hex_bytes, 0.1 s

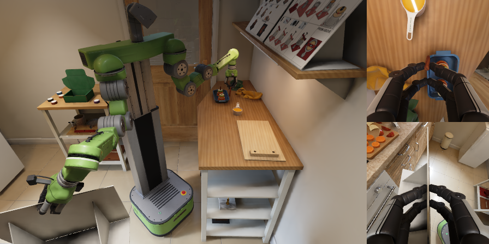R -458 538 371, -69 72 -5, -28 -20 94, 0, tips 18 -5 145, 18 8 146, -18 8 146, -18 -5 146. L 346 655 1484, 0 100 -1, -100 0 10, 5, tips 19 9 146, 18 -12 147, -18 -5 145, -18 5 145. Base. Camera 1662, -3 55 83, 100 5 0

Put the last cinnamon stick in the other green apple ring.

800800800800800800FFF80080080080080080080080080080080080071F8B87F6800800800FFF800800800800800800800800800800800800800800800
